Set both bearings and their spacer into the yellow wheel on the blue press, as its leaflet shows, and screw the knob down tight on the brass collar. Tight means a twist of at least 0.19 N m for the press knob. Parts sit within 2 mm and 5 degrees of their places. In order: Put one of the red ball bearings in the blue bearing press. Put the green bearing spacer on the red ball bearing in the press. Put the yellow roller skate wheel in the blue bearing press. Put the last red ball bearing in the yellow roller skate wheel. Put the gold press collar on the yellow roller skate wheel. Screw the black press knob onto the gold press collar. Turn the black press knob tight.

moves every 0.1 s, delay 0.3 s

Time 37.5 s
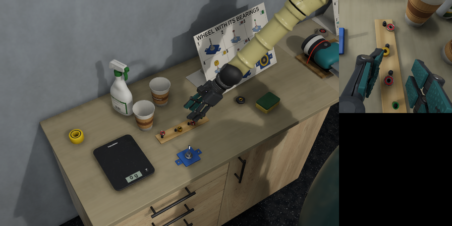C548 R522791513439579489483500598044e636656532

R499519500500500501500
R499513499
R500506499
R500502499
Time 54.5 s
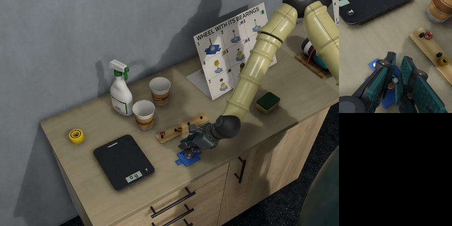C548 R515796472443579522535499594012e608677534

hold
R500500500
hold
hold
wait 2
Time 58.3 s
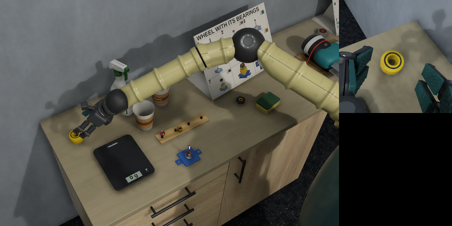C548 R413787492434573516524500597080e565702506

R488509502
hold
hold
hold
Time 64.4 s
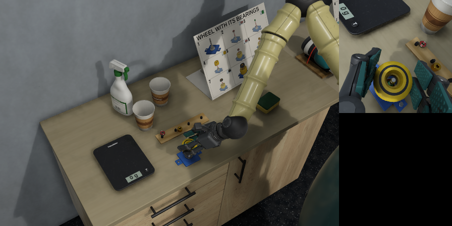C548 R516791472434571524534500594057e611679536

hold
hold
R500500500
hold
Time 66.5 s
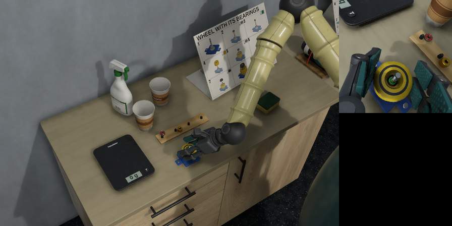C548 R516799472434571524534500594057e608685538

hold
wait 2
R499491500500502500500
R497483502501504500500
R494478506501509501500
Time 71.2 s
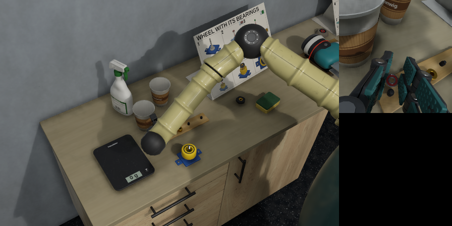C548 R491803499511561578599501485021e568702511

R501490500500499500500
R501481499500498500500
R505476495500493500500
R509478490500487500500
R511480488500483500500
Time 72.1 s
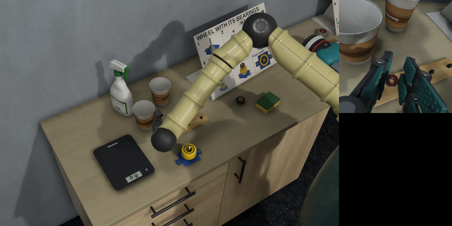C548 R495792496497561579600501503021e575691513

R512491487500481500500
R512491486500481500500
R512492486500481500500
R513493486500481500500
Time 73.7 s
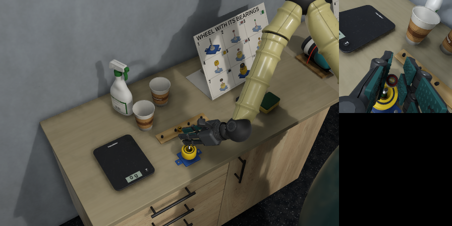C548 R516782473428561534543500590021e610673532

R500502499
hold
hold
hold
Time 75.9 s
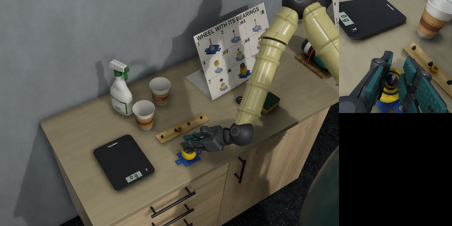C548 R517792472425561527535501594021e608680535

hold
hold
hold
hold
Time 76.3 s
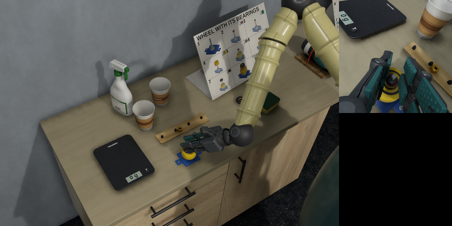C548 R517792471425561528535500594029e608680535

hold
R497491501499499499500
R494483504
R486480513500496497500
R479484524499492494500
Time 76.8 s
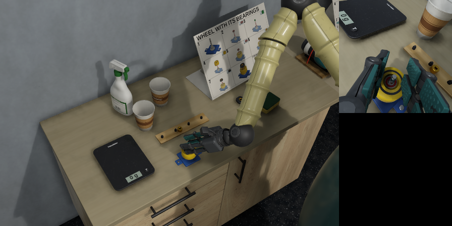C548 R517792471426561527535500594032e608680535

R480493537498489492500
R488503545498488490503
R495511546498488491500
R498515542498490492500
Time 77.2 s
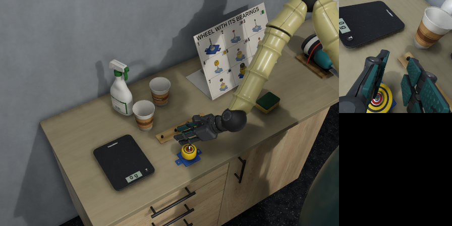C548 R510784479427566520527499596032e616672535

R499517533499492493500
R498516525499494495500
R498514515499496497500
R499511508500498498500
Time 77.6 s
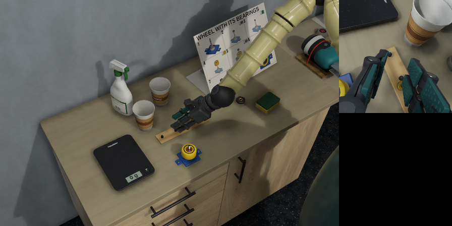C548 R508789498434575507511500599035e625667536

R500506503
hold
hold
R500500500
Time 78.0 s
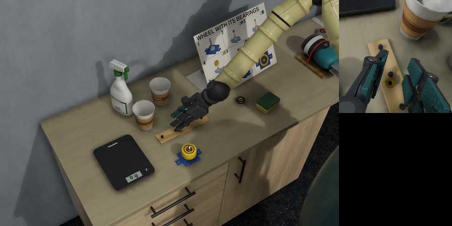C548 R507795504437578503505500600035e623666534

R500502500500500500496
R500508500
R500514500500500499500
R500515500
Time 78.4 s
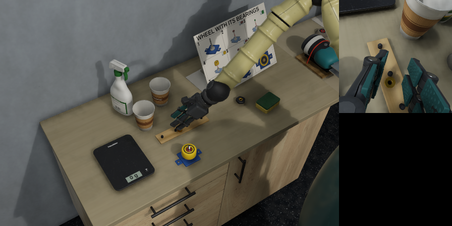C548 R507795504437578503505500600035e623666534

R500512500
R500507499
hold
hold
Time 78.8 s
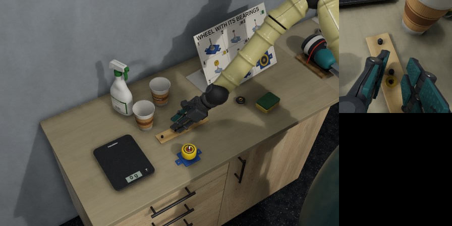C548 R507801504438578503505500600031e621670536

R500499500500500500482
hold
R500500500
R500500499
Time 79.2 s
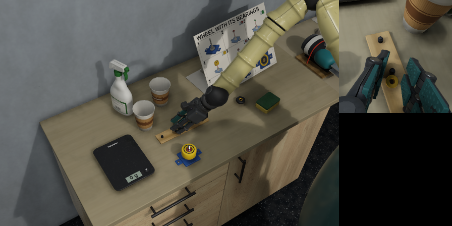C548 R507802504438578503505500600031e621672537

hold
hold
hold
hold
hold
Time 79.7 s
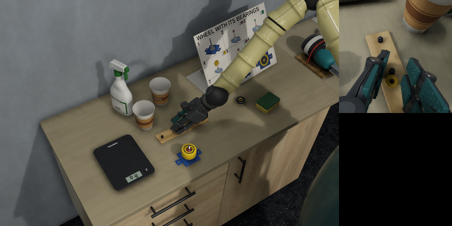C548 R507802504438578503505500600028e621672537

R500500500500500500492
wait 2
R500491499
R500481497e502479488
R503471488500503500500e503471482
R506467477500507500500e503469479
R508468466501510500500e499472478
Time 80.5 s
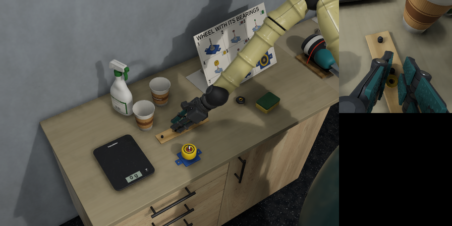C548 R507801504438578503505500600020e622671537

R510472458501511499500
R511478456500512499500
R510485457500511500500
R509494463500510500500
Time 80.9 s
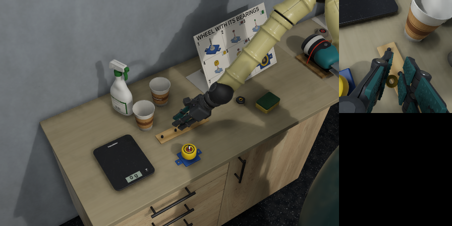C548 R509788495438578509514500599020e623659529

R507501471500508500500
R504507482500505500500
R502509491
R500506497
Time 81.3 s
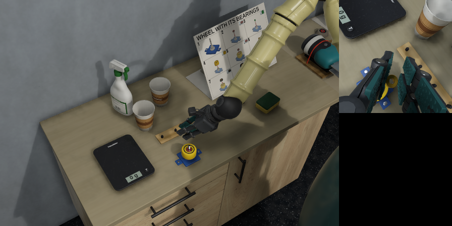C548 R514781477440578519530500595020e617653520

R500502499
hold
hold
hold
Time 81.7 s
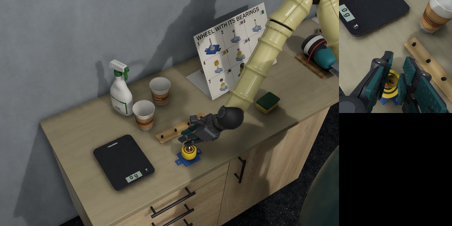C548 R515784472441578522534500594020e612655519

hold
R500501500
R500502499
R500504499
R500505500
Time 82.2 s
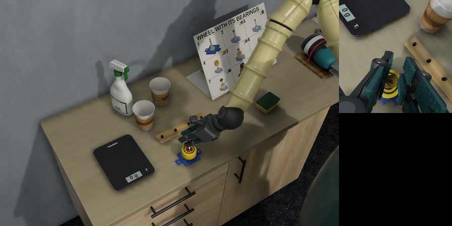C548 R515784472441578522534500594020e612655519

R500504500
R500504500
R500504500
R500504500
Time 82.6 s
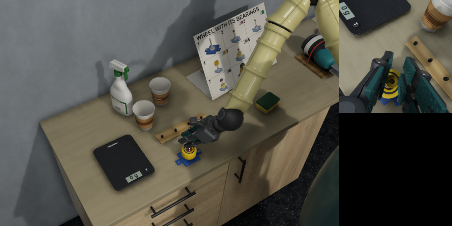C548 R515786472441578522534500594020e611656519

R500504500
R500505500
R500505500
R500505500
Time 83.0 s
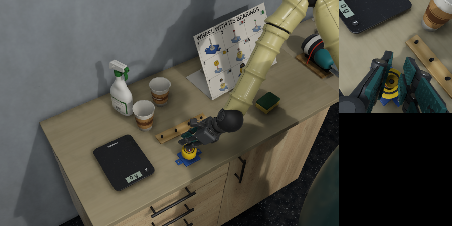C548 R515787472441578522534500594020e610658520

R500504500
R500504499
R500504499
R500504500
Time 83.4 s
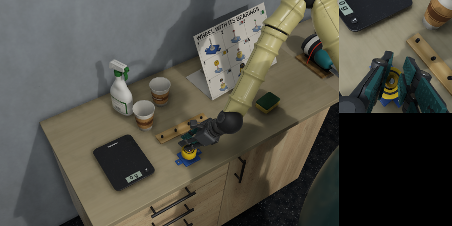C548 R515790472441578522534500594020e608660521

R500504500
hold
hold
R500500500
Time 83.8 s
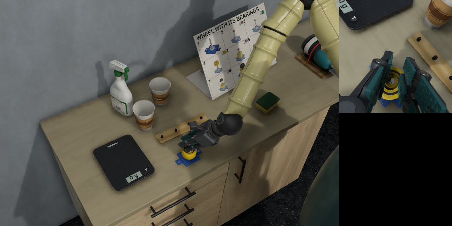C548 R515791472441578522534500594020e607661522

hold
hold
hold
R500500500500500500511
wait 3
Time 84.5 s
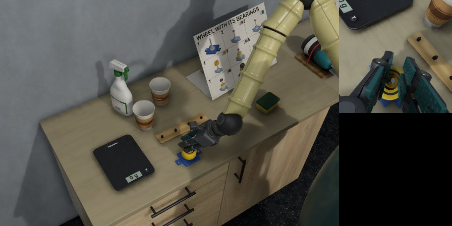C548 R515791472441578522534500594020e607661522

hold
hold
R501492500
R503484501500500499500
R510474505499499497500
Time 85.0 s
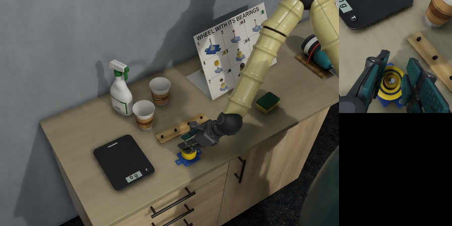C548 R515792472441578522534500594031e607661522

R518469511499498496500
R528472520499496494500
R535480527499494491503
R537489533499494489500
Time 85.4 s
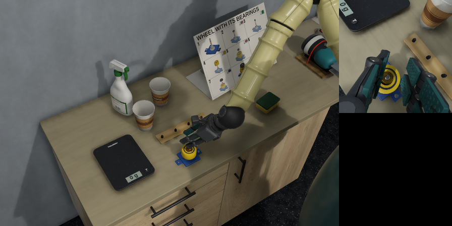C548 R518783474443580520533500594031e613655520

R536496535498494489508
R535501537498494489500
R534505540499494489505
R532508541499494489500e533508517
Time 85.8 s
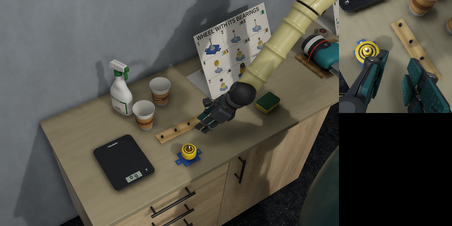C548 R533776486452586515525497597037e633642518

R531510541499494488505
R530513542498493488500
R529515542498493489505
R528516542499494489500
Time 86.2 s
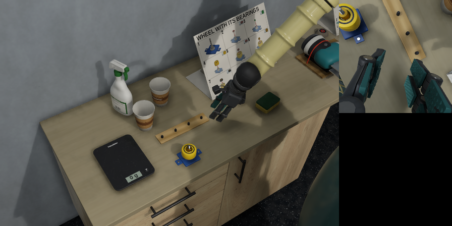C548 R547778503464593509516496599047e649640520

R527516541499494489505
R527518540499494489500
R528520540499494490500
R526519538500495491500
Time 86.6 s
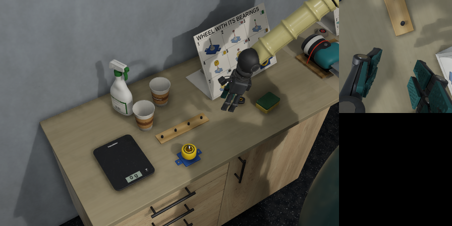C548 R559784522479598504505497600057e664653534

R524518533500495491500
R520517526500496492500
R516516520500497494500
R511512514500498496500
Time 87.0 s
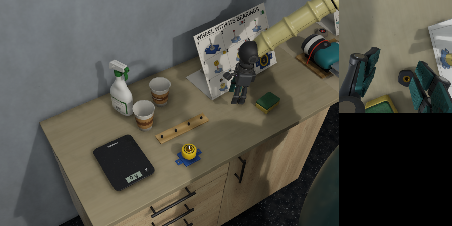C548 R570792539492600501497499600060e672663542

R507509508500499497500
R503505503
hold
hold
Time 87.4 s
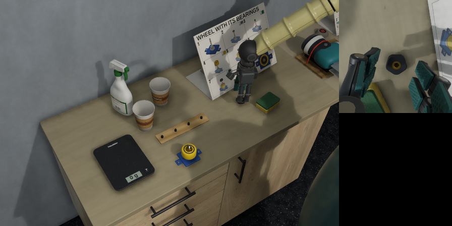C548 R576798546499600500492500600060e674669545

hold
hold
hold
hold
R499499499
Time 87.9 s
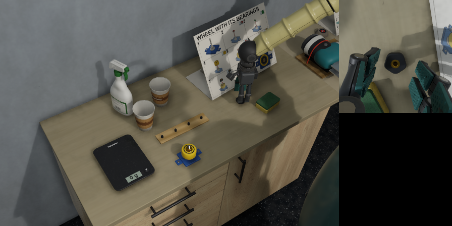C548 R577799547500600500492500600060e673669545

hold
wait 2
R500505499500501500497
R501512499500503500500
R501515500
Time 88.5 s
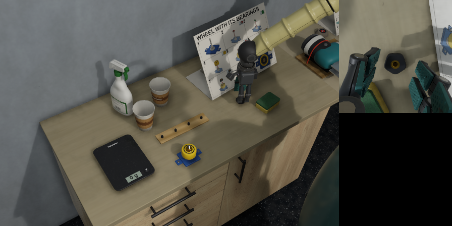C548 R577799547500600500492500600060e673669545

R500515500500501500500
R500512500
R500509499
hold
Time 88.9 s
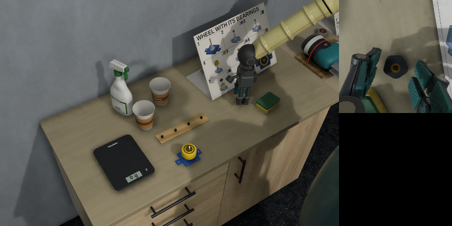C548 R577804547500600500495500600057e671670546

hold
hold
R500500499500500500472
hold
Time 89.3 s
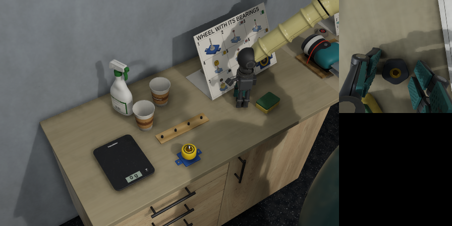C548 R577807547500600500495500600057e669672547

hold
R500499500
hold
hold
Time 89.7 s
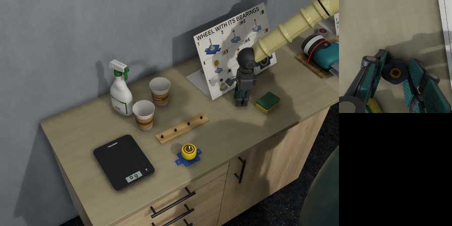C548 R577807547500600500495500600038e669672547

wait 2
R499491499
R497481497e504489494
R489476486
R480476474
R472479465
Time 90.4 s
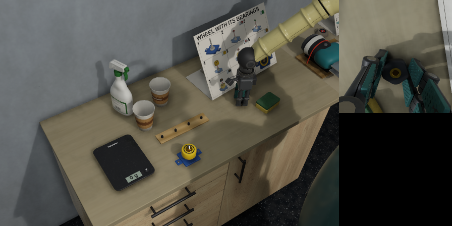C548 R577806547500600500495500600037e669671547

R469482461
R468485459
R467486459500499500500
R466487459
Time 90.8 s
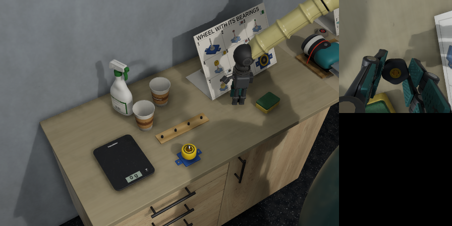C548 R569796537500600500495500600037e664664542

R466488459e463487483
R467489458e463488481
R466490458e463490481
R466491458
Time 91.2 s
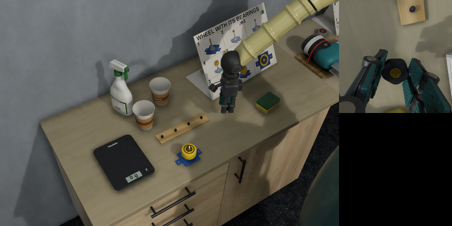C548 R555790519501600501494499600037e647658536

R466492458
R466493458500499501500
R466494459
R468497460e464498478
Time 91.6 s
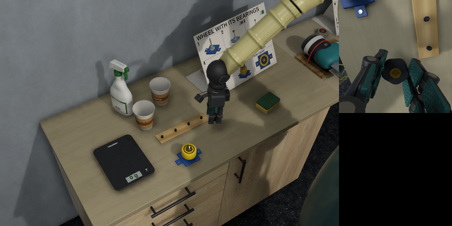C548 R541786501501600500494500600037e630653527

R470499464e467499479
R475501469e472502482
R480504475e477503486
R488506484e483504491
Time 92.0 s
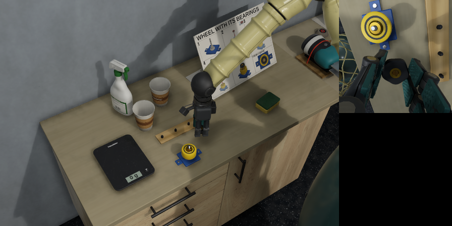C548 R528784485501600501493499600037e614652517

R493507492e490503496
R497505497e495503499
Re499501500
hold
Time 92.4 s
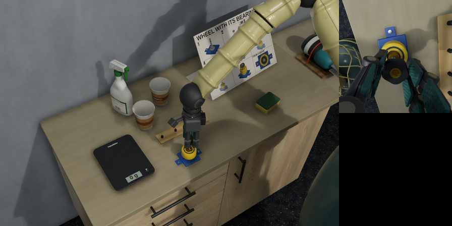C548 R518785472500600501493499600037e603653511

hold
hold
hold
hold
R501500500
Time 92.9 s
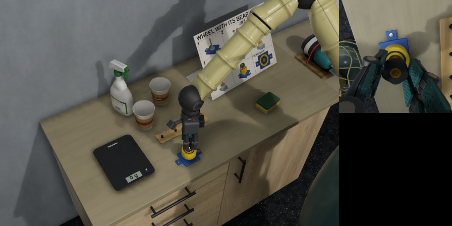C548 R517787471500600500493500600037e602653510

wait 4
R499500499
R499502499
R500504499
R500504500
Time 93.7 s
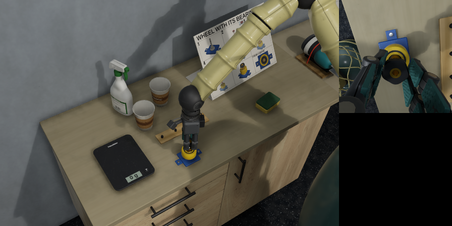C548 R517787471500600500493500600037e602653510

R500504500
R500504499
R500504499
R500504500
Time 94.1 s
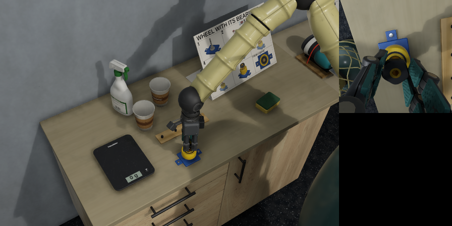C548 R517788471500600500493500600037e601654510

R500504500
R500504499
R500500500
hold
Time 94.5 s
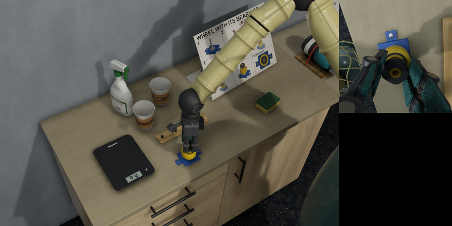C548 R517790471500600500493500600037e600655510

hold
hold
hold
hold
R500500499500522500500
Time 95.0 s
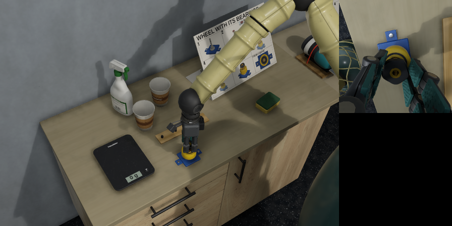C548 R517790471500600500493500600037e600655510

R501500499500545500500
R501500499500554500500e492477464
R501500499500555500500
R501500499501555500500
R501500499501556500500e489480455
